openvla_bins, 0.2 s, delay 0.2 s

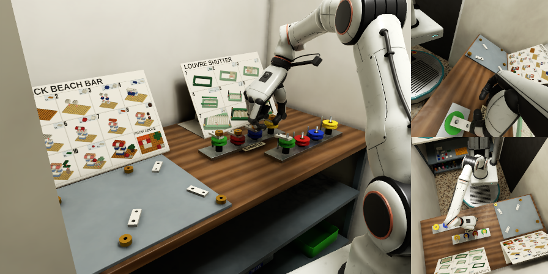R 209 -31 1044, 16 88 46, -86 35 -38, 14, tips 24 41 155, 25 92 157, 9 62 105, -14 57 94, -30 55 85. Base. Camera 1330, -1 -91 -41

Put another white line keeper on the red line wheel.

91 132 120 129 142 135 27 128 128 128 128 128 128 128 128 128 128 128 128 128 128 128 128 128 128
